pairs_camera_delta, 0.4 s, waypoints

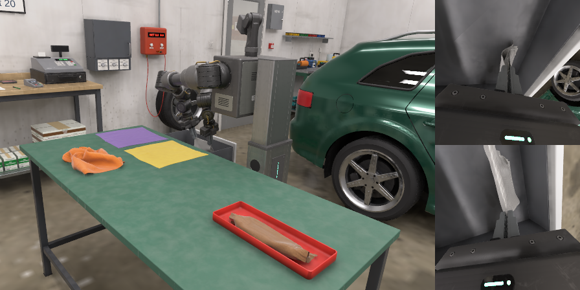R -45 -15 2037, 2 81 58, 72 -42 56, 4. L -143 -51 2132, 29 91 29, 71 -41 56, 4. Base. Camera 1389, 5 -95 -31

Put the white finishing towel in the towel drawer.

R: position x=-57 y=+75 z=-30 rotation rx=-15.2 ry=-5.6 rz=+14.4 grip=+2 | L: position x=-57 y=+75 z=-29 rotation rx=-14.9 ry=-5.5 rz=+14.2 grip=+2 | base forward=+0 left=+0 turn_left=+0.0
